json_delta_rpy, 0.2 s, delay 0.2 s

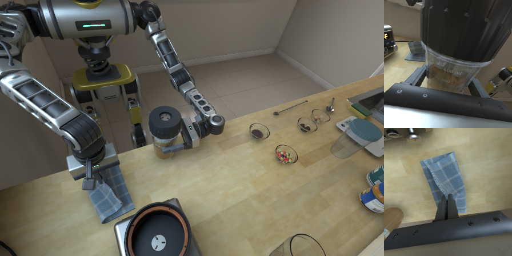R 594 -107 81, 0 0 -100, 5 -100 0, 3. L 526 107 84, -12 -98 -14, -99 12 0, 86. Camera 929 -55 633, -56 38 -74, 45 89 12

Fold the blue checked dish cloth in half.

{"right": {"position": {"x": -0.8, "y": 12.9, "z": -14.1}, "grip": 0.02}, "left": {"position": {"x": 0.0, "y": -0.1, "z": 0.0}, "grip": 0.69}}
